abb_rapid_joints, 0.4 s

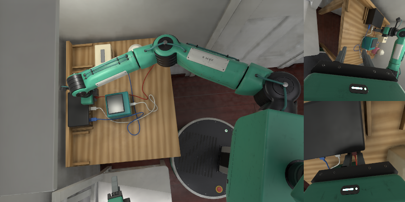R joints 80 18 -87 53 82 -85 18, 765 -167 42, -1 -1 -100, 28 -96 0, 16. L joints 58 59 -53 124 81 -63 79, 542 174 193, 35 -57 -74, 23 -72 66, 50. Torso joints 561. Base. Camera 436 -3 977, 5 -21 -98, -98 -20 0
T_ROB_R: MoveAbsJ [79.7,18.3,-86.6,52.6,82.1,-84.9,17.9], vmax, fine, tool0;
T_ROB_R: g_MoveTo 16.0;
T_ROB_L: MoveAbsJ [57.7,59.4,-53.4,124.0,81.1,-63.3,79.5], vmax, fine, tool0;
T_ROB_L: g_MoveTo 49.9;
Set_torso [560.8];
Set_base [0.0,0.0,0.0];

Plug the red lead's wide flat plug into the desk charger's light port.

T_ROB_R: MoveAbsJ [79.7,16.6,-86.3,49.2,82.0,-84.4,16.1], vmax, fine, tool0;
T_ROB_R: g_MoveTo 8.7;
T_ROB_L: MoveAbsJ [57.7,59.3,-53.4,123.7,81.2,-63.3,79.3], vmax, fine, tool0;
Set_base [0.1,0.0,0.0];
